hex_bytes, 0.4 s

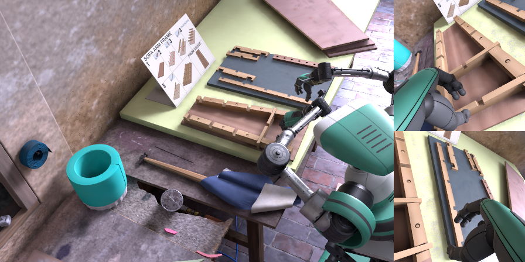R 320 1272 1410, 0 100 0, -39 -1 92, 42, tips 15 18 125, 24 75 126, 6 75 126, -10 41 66, -22 39 59. L 247 1323 1255, -2 100 7, 91 5 -41, 25, tips 15 -27 124, 23 -66 125, 6 -66 125, -10 -40 66, -21 -39 59. Base. Camera 1445, -9 71 70, 99 12 0

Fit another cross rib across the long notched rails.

8008008008008008009058008008008008008008008008008008008008008008008107FB71A800800800BCE800800800800800800800800800800800800800800800800800800
